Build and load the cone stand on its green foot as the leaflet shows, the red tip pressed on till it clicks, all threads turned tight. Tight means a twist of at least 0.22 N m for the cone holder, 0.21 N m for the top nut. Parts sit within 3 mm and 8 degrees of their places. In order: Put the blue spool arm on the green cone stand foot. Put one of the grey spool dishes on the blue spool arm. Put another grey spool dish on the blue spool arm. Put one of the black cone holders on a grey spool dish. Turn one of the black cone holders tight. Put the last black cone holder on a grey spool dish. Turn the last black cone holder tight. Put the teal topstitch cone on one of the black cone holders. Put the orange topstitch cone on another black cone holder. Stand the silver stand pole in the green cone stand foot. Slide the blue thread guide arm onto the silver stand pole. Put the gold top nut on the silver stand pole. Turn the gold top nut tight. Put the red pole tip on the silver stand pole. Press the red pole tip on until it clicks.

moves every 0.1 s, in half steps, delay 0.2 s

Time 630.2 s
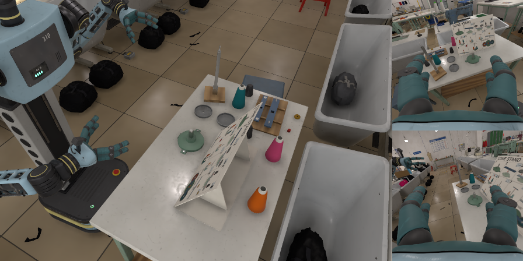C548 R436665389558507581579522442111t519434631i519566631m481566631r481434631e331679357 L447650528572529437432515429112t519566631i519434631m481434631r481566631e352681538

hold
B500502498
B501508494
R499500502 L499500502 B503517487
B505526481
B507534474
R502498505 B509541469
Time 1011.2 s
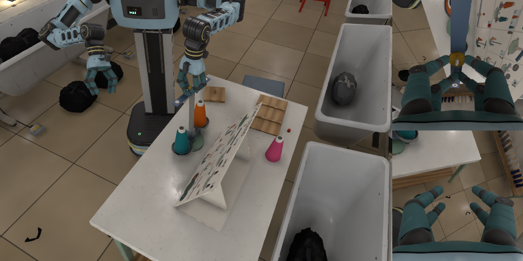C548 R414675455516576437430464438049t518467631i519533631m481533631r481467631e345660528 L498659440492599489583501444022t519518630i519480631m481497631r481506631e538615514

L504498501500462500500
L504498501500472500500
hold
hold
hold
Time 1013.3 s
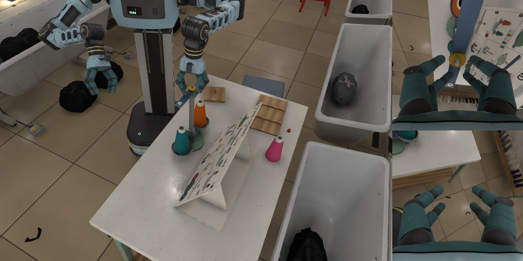C548 R414675455516576437430464438049t518467631i519533631m481533631r481467631e345660528 L499659439496599487595500470046t519531631i519469631m481476631r481525631e538614514

L499462504i500504500m500498500
L501440504498494499500i500502500
L506428508496486501500
L515438516494474500500
L532456524492464499500e527480525
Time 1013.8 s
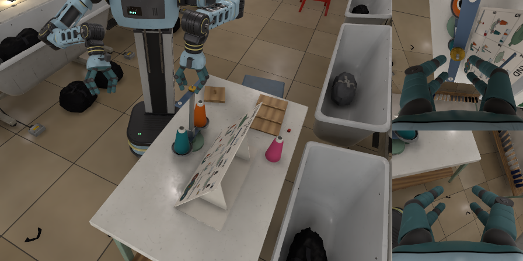C548 R414675455516576437430464438049t518467631i519533631m481533631r481467631e345660528 L500650440496599485597500474039t519527631i519473631m481474631r481527631e537612514

L549478535487458500500e550490539
L566496542485456501500e566500553
L574510548483456500500
L580520550482456502500
L583526548482456502500
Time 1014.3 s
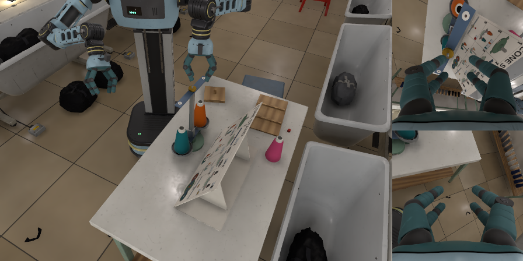C548 R414675455516576437430464438049t518467631i519533631m481533631r481467631e345660528 L510647446501597476600499501039t519527631i519473631m481473631r481527631e548610523

L581530546482458504500
L581532541483458505500
L578534538483458507500
L577536534485456507500
L573538528484456509500
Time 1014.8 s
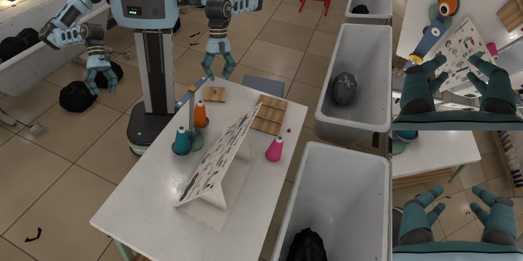C548 R414675455516576437430464438049t518467631i519533631m481533631r481467631e345660528 L529654455508593464594505535039t519527631i519473631m481473631r481527631e562616539

L570538523486456510500
L567538520485456512500
L562536516485456512500
L559536513485456514500
L554536509486456514500
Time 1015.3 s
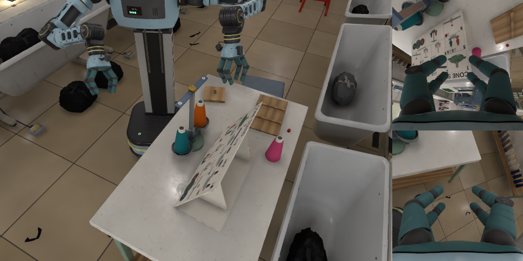C548 R414675455516576437430464438049t518467631i519533631m481533631r481467631e345660528 L544662459514589457577518561039t519527631i519473631m481473631r481527631e567622551

L553538506486456514500
L552536504486456514500
L548536502486458516500
L547534500486458516500
L545534499486458516500
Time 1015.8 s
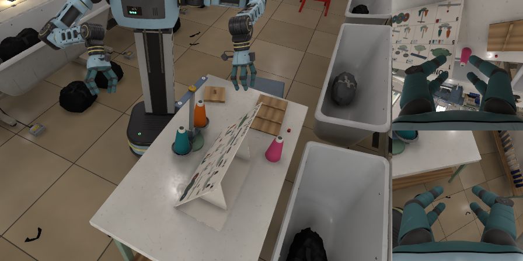C548 R414675455516576437430464438049t518467631i519533631m481533631r481467631e345660528 L554669459518587454554530578039t519527631i519473631m481473631r481527631e569625557

L544534496488456517500
L542534496487456519500
L540534495487458519500
L540534495485458518500
L538532494485458518500
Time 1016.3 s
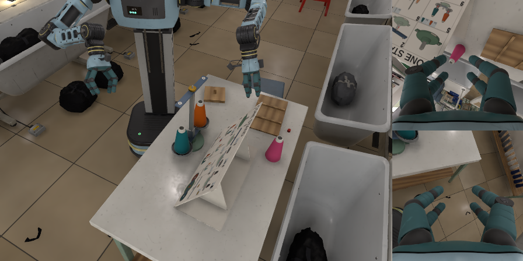C548 R414675455516576437430464438049t518467631i519533631m481533631r481467631e345660528 L564677458521585452523543587039t519527631i519473631m481473631r481527631e570626559

L538532494485458518500
L536532494487458519500
L536532494487458519500
L534532493487458519500
L534530493485458518500
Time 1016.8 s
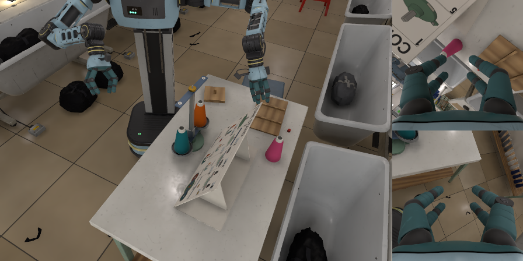C548 R414675455516576437430464438049t518467631i519533631m481533631r481467631e345660528 L572684456524584451490552585039t519527631i519473631m481473631r481527631e569627559

L534530495484458520500
L534530495484460520500
L533530497484460520500
L533530497484460520500
L533528497484458520500
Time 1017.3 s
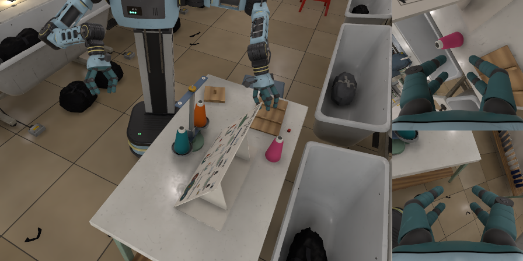C548 R414675455516576437430464438049t518467631i519533631m481533631r481467631e345660528 L580691454527582450458557571039t519527631i519473631m481473631r481527631e569628557

L533528497484458520500e498500482
L532528499484460520500e497500484
L531528503484460520500e498500489
L530526504484460520500
L530526506484460520500
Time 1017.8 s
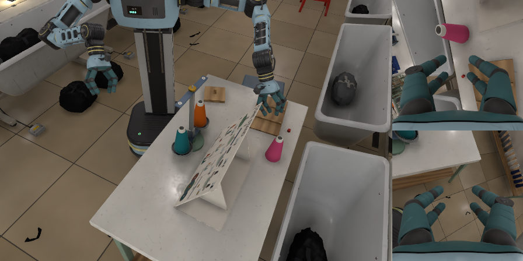C548 R414675455516576437430464438049t518467631i519533631m481533631r481467631e345660528 L587698453530581450431555548039t519527631i519473631m481473631r481527631e568628554

L531524507484460520500
L531526513484460522500
L532524518484460522500
L531522521484460522500
L532522524484460520500
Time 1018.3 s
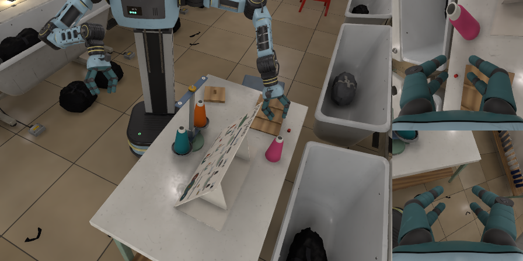C548 R414675455516576437430464438049t518467631i519533631m481533631r481467631e345660528 L594703455532580450413546519039t519527631i519473631m481473631r481527631e568630553

L530520528484460522500
L533520533482460521500
L532518537482460521500
L530518540482462521500
L530518542482462521500
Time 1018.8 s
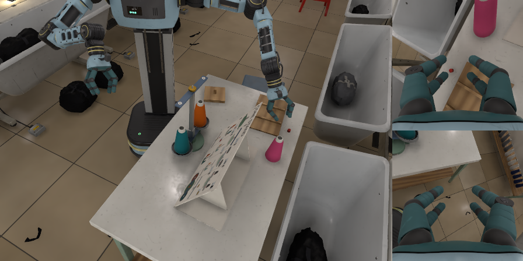C548 R414675455516576437430464438049t518467631i519533631m481533631r481467631e345660528 L601708461534580450406532488039t519527631i519473631m481473631r481527631e569631556

L530518542482462521500
L528520542481462523500
L528522535479462522500
L525524526479462522500
L522528510481468517500
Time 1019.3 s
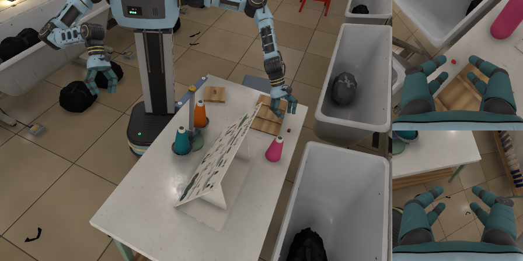C548 R414675455516576437430464438049t518467631i519533631m481533631r481467631e345660528 L608713469535578448411511456039t519527631i519473631m481473631r481527631e570631561

L521534495487476512500
L515530488491486507500
L510518491
hold
hold
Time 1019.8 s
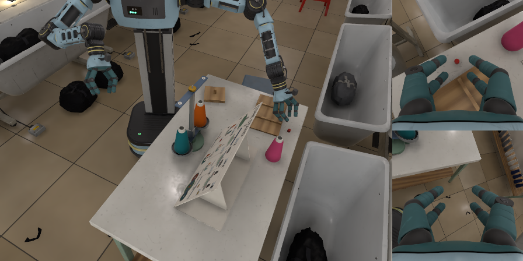C548 R414675455516576437430464438049t518467631i519533631m481533631r481467631e345660528 L612719468536577447418500443039t519527631i519473631m481473631r481527631e569633556

hold
hold
L504510495
L509522486
L516536478
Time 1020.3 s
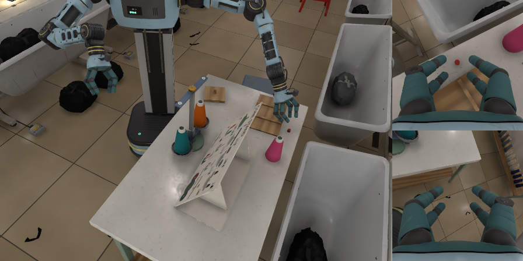C548 R414675455516576437430464438049t518467631i519533631m481533631r481467631e345660528 L613720468536577447418500443039t519527631i519473631m481473631r481527631e568633556

L518540473e475530434
L521540471
L520534473
L516526478
L511520487
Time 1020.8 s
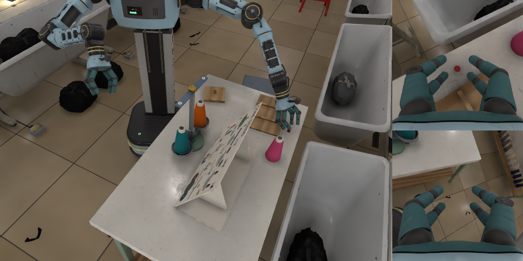C548 R414675455516576437430464438049t518467631i519533631m481533631r481467631e345660528 L617729462536577447417500444039t519527631i519473631m481473631r481527631e564640544

hold
L500504500
L499500502
hold
hold
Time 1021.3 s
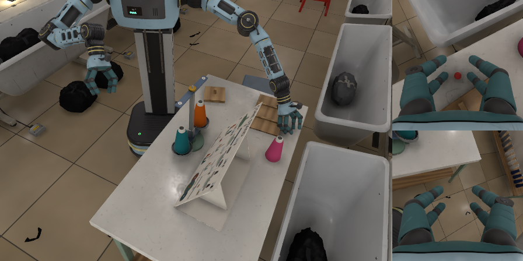C548 R414675455516576437430464438049t518467631i519533631m481533631r481467631e345660528 L618731460536577447418500443039t519527631i519473631m481474631r481527631e561645541

Lm500499500
Lt500495500i500505500m500505500r500495500
hold
Lt500495500i500505500m500505500r500495500
Lt500495500i500505500m500506500r500495500
Lt500495500i500505500m500506500r500495500
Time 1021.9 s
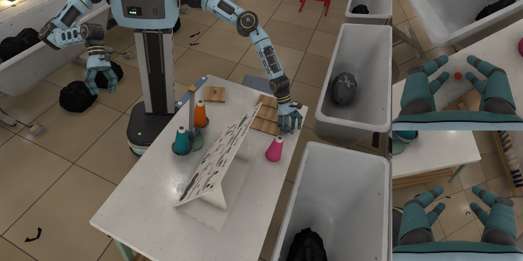C548 R414675455516576437430464438049t518467631i519533631m481533631r481467631e345660528 L618731461536577447418500443029t519522631i519477631m481476631r481523631e560645541

Lt500495500i500505500m500506500r500495500
Lt500495500i500505500m500506500r500495500
Lt500495500i500505500m500506499r500495500
Lt500495500i500505500m500507499r500495500
Lt500495500i500505500m500507499r500495500
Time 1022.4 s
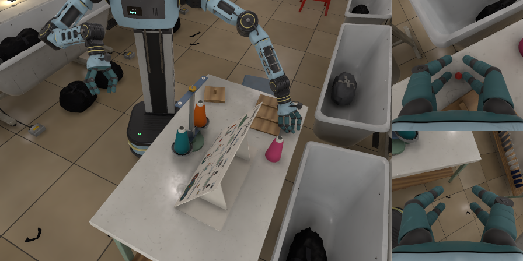C548 R414675455516576437430464438049t518467631i519533631m481533631r481467631e345660528 L618731461537577447418500443014t519515631i519484631m481481632r481516631e560645541

Lt500495500i500505500r500495500
Lt500495500i500505500m500500499r500499500
Lt500495500i500505500m500499500r500500499
Lt500496500i500505500
Lt500499500i500501500m500501500r500498500
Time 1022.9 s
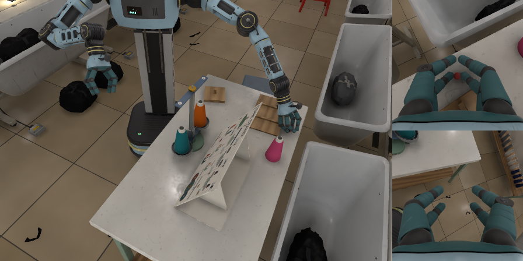C548 R414675455516576437430464438049t518467631i519533631m481533631r481467631e345660528 L618731460536577447418500443000t519507631i519491631m481484631r481513631e560645541

Lt500497498i500505497m500506498r500493498
L497492501t500494497i500510495m500511496r500488496
L497478501t500492496i500512494m500514495r500486494
L497458501t500498499i500503498m500504498r500495498
L497440503
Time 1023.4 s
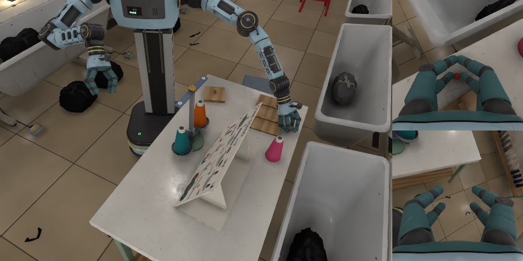C548 R414675455516576437430464438049t518467631i519533631m481533631r481467631e345660528 L618730460536577447418500443000t519505630i519493630m481486631r481512631e561644541

L496440505t500499499
L496458505t500499499i500503499m500505499
hold
L497494501
hold
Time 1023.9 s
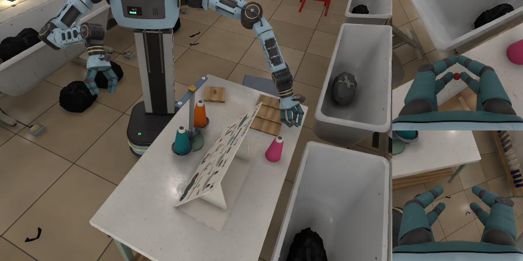C548 R414675455516576437430464438049t518467631i519533631m481533631r481467631e345660528 L618721461536577447418500443000t519506630i519493630m481485631r481512631e565637545

hold
hold
L490474499500502500500
L484450492502506501500t500498499
L471418486502508501500
L464398481502508501500
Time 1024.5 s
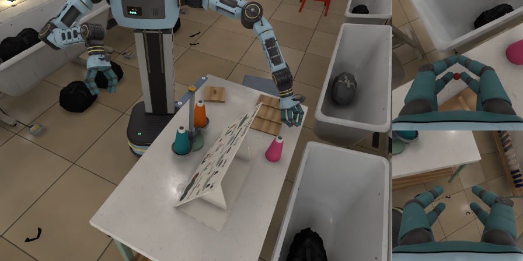C548 R414675455516576437430464438049t518467631i519533631m481533631r481467631e345660528 L617720460536577447417500444000t519506630i519493630m481485631r481512631e565636546

L457382476502508501500
L452374474500508500500
L446372472500508500500
L444372472500508500500
L440374472501508503500
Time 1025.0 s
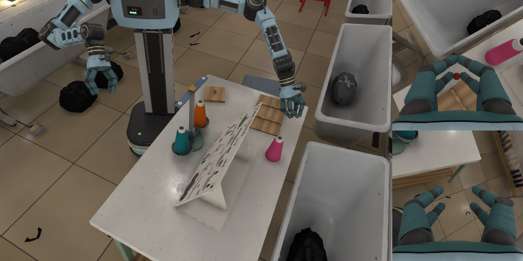C548 R414675455516576437430464438049t518467631i519533631m481533631r481467631e345660528 L610698455533577446414500449000t519506630i519493630m481485631r481512631e569629555

L436376471501510503500
L430380471502510501500
L423384471502512501500e493478483
L417390471502512501500e492476476
L409396470502514501500e491472471
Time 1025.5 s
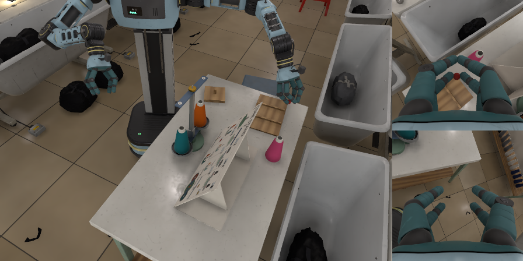C548 R414675455516576437430464438049t518467631i519533631m481533631r481467631e345660528 L595670448529578444411500455000t519506630i519493630m481485631r481512631e569625555

L400406471502514501500
L394416471502516501500
L385428472499516502500
L378438474499518502500
L372450478499518502500
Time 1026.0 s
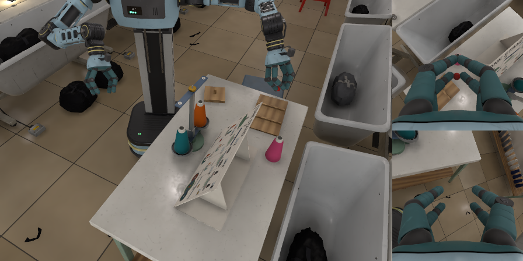C548 R414675455516576437430464438049t518467631i519533631m481533631r481467631e345660528 L575651442522579443407500464000t519506630i519493630m481485631r481512631e567620549

L369458481500520500500
L366470484500520500500e481478464
L363474485500520500500
L363480492499520502500
L362482495499520502500
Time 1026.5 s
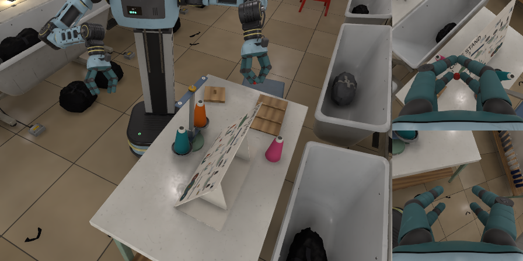C548 R414675455516576437430464438049t518467631i519533631m481533631r481467631e345660528 L548643437514579440403500477000t519506630i519493630m481485631r481512631e563616542

L361484502497520501500
L362484506497518501500e472480460
L364484513497518501500e471478462
L366488518497518501500e470478464
L379508523498520499500
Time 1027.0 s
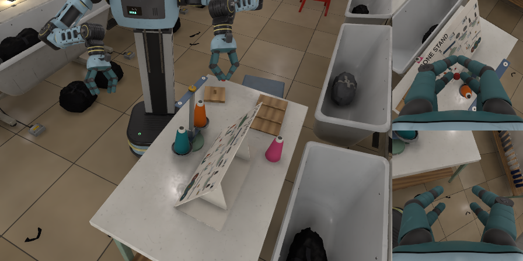C548 R414675455516576437430464438049t518467631i519533631m481533631r481467631e345660528 L522640437506578438401500489000t519506630i519493630m481485631r481512631e558613534

L400530524496520499500
L436550518
L469554510497508501500
L490542505
hold
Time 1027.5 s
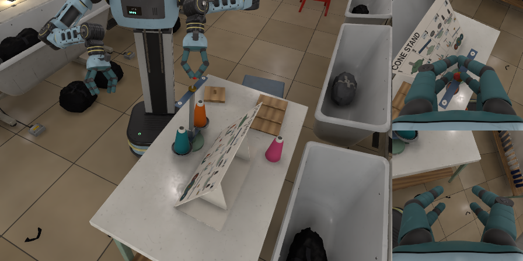C548 R414675455516576437430464438049t518467631i519533631m481533631r481467631e345660528 L500646441499577436400501502000t519506630i519493630m481485631r481512631e555613529

hold
hold
hold
L502502501
L504504499502500501500
L504508499
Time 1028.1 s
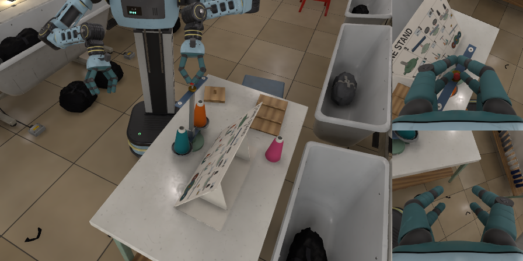C548 R414675455516576437430464438049t518467631i519533631m481533631r481467631e345660528 L500649441498577436400500502000t519506630i519493630m481485631r481512631e555614530

L504510501
L501512503
L499512502
L499512502
L499512502
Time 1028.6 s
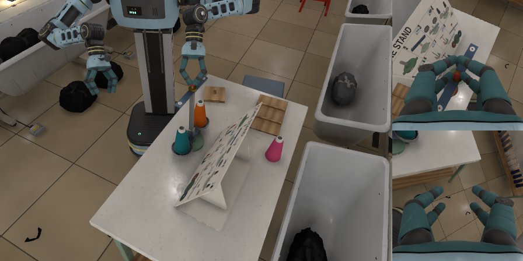C548 R414675455516576437430464438049t518467631i519533631m481533631r481467631e345660528 L501651441498577436400499502000t519506630i519493630m481485631r481512631e556615530

L499508504
L499504504
hold
hold
hold
